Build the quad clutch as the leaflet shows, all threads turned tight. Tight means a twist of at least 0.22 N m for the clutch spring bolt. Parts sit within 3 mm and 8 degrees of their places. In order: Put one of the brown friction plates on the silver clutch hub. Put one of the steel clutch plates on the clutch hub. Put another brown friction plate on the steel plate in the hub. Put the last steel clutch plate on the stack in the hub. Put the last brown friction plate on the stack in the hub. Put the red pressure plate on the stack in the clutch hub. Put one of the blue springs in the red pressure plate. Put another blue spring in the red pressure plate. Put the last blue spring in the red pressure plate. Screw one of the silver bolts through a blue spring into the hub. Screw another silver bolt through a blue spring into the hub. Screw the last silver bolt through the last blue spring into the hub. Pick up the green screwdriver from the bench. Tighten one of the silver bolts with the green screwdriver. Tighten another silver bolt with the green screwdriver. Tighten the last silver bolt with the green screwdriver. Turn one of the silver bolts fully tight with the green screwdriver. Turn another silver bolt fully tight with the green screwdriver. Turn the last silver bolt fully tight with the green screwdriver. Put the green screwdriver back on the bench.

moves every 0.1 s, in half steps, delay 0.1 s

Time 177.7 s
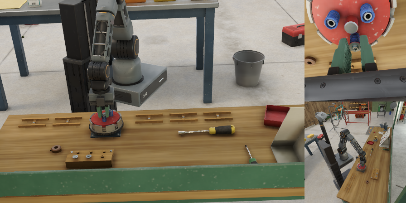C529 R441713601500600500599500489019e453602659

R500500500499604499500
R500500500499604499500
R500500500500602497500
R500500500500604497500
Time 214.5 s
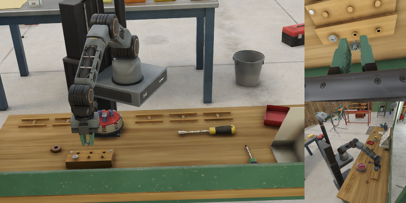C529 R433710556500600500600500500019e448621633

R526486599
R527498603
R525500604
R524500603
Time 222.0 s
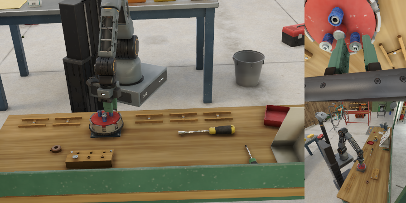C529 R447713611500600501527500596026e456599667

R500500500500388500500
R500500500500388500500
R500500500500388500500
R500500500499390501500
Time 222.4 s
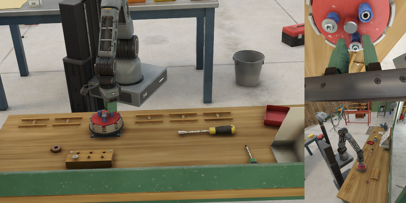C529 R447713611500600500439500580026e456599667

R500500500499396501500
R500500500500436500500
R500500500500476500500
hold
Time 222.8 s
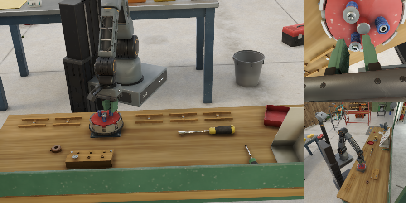C529 R447713611500600500409500541026e456599667

R500500500500500500474
hold
hold
hold
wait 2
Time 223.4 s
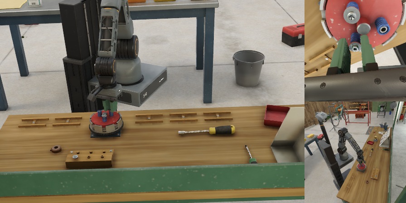C529 R447713611500600500409500541019e456599667

hold
hold
R500500500500546500500
R500500500500592500500
R500500500500610500500
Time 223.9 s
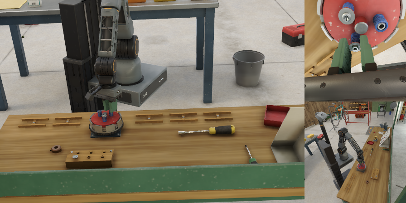C529 R447713611500600500427500568019e456599667

R500500500501610499500
R500500500501612499500
R500500500501612499500
R500500500500612500500
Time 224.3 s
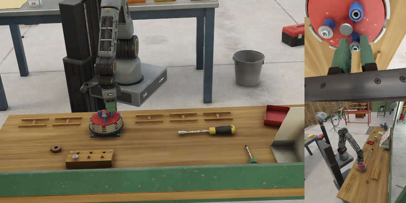C529 R447713611500600500500500600019e455599667

R500500500499610499500
R500500500500612497500
R500500500501612499500
R500500500501612499500
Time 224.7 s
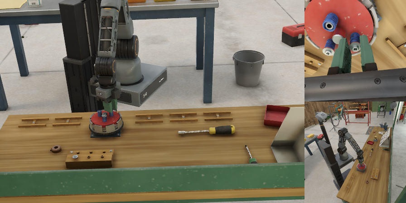C529 R447713611501600500573499568019e455599667

R501500499501612499500
R501500499500610500500
R501500499500612500500
R500500500500612497500
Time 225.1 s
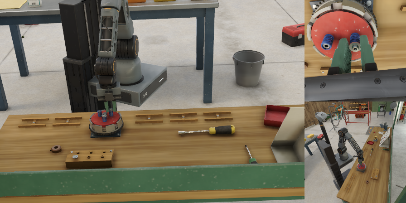C529 R447713611500600500600500493019e456599667

R500500500500612497500
R500500500499610499500
R499500499499612499500
R499500499500612497500
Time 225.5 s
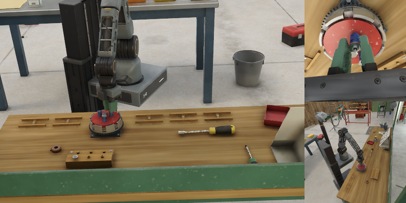C529 R447713611501600499562499422019e455599667

R499500499500612497500
R500500500500612500500
R500500500500612500500
R500500500500612500500
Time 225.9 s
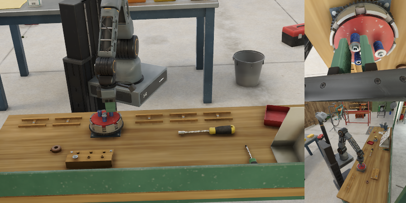C529 R447713611500600499495499400019e455599667

R500500500501612499500
R500500500500612497500
R500500500499610499500
R500500500500610500500
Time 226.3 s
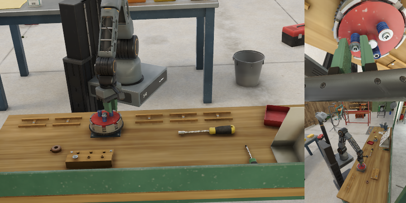C529 R447713611500600499417500444019e456599667

R500500500501604499510
R500500500501566499507
R500500500500526500500
R500500500500504500500
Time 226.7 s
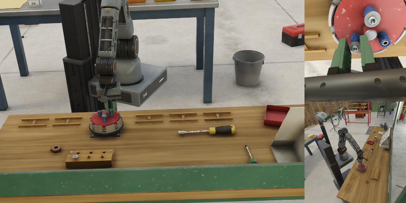C529 R447713611500600499400500491026e456599667

R500500500500492500500
R500500500500454500500
R500500500500412500500
R500500500500394500500
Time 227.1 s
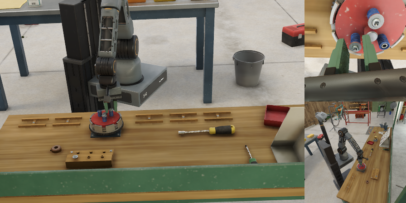C529 R447713611500600499405500469026e456599667

R500500500499388501500
R500500500499390501500
R500498500500388503500
R500498500501390501500
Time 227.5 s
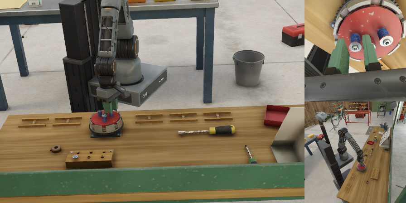C529 R447713611500600499468499405026e456599667

R500500500500390500500
R500502500500388500500
R500500500499388501500
R500500500499388501500
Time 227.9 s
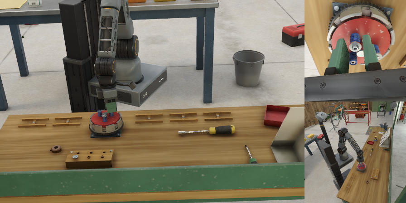C529 R447713611501600499547499412026e455599667

R500500500499388501500
R500500500501390501500
R500500500501388501500
R500500500499390501500
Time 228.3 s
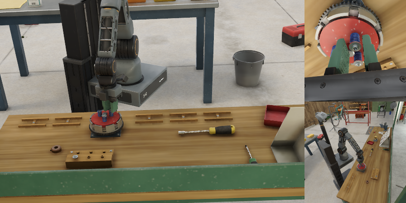C529 R447713611501600500597499475026e455599666

R500500500499390501500
R500500500500390503500
R500500500501390501500
R500500500500388500500
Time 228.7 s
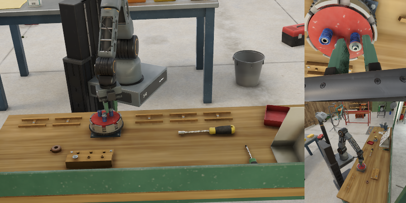C529 R447713611500600500589500545026e455599667

R500500500500390500500
R500500500499388501500
R500500500499388501500
R500500500500388503500
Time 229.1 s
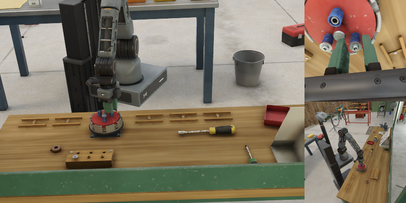C529 R447713611501600500518500598026e455599666

R500500500500390503500
R500500500500392500500
R500498500500390500500
R500498500499390501500
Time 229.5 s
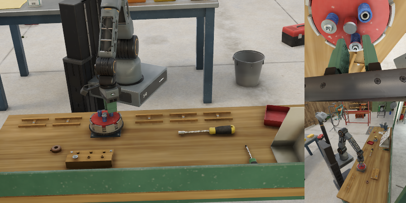C529 R447713611500600500440500580026e456599666

R500500500499396501500
R500500500500436500500
R500500500500474500500
hold
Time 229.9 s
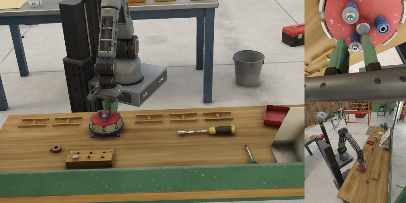C529 R447713611500600500409500541026e456599667

R500500500500500500474
hold
hold
hold
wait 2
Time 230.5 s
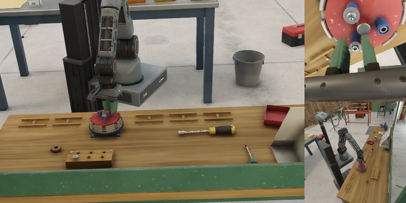C529 R447713611500600500409500541019e456599667

hold
hold
R500500500500546500500
R500500500500592500500
R500500500501610499500
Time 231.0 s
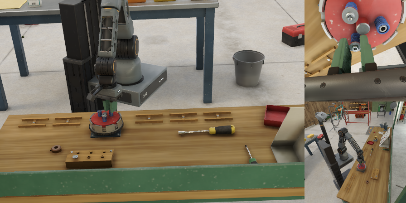C529 R447713611500600500421500561019e456599667

R500500500500610497500
R500500500499612499500
R500500500500612500500
R500500500501612499500
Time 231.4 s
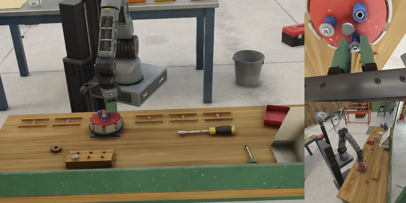C529 R447713611500600500490500599019e456599667

R500500500500612497500
R501500499499612499500
R501500499500612500500
R501500499501610499500
